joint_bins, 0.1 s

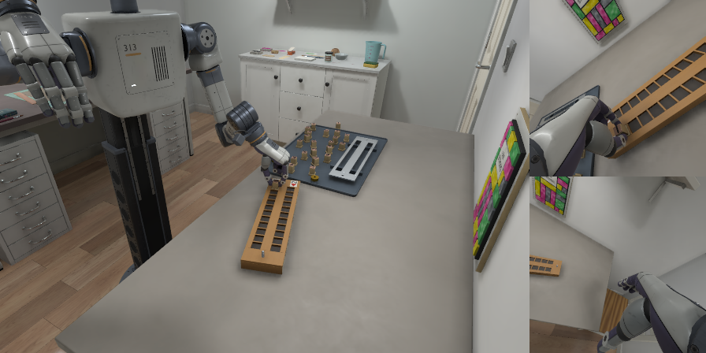R joints 99 74 -63 119 -97 93 -137, 469 -328 1261, 0 0 -100, 100 0 0, 96, tips 15 -12 123, 21 106 124, 4 106 125, -13 107 122, -28 104 102. L joints 10 11 -26 120 -17 -102 50, 477 170 908, 0 0 -100, -87 -50 0, 4, tips 16 -34 124, 15 -62 125, 7 -45 63, -10 -43 56, -22 -42 51. Torso joints 771. Base. Camera 1046 -487 1434, -59 63 -50, 73 69 1

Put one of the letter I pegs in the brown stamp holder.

128 128 128 128 128 128 128 255 128 128 128 128 128 128 128 128 128 128 128 128 128 128 128 128 128 128 128 128 128 128 0 128 133 130 127 123 130 128 128 128 128 128 128 128 128 128 128 128 128 128
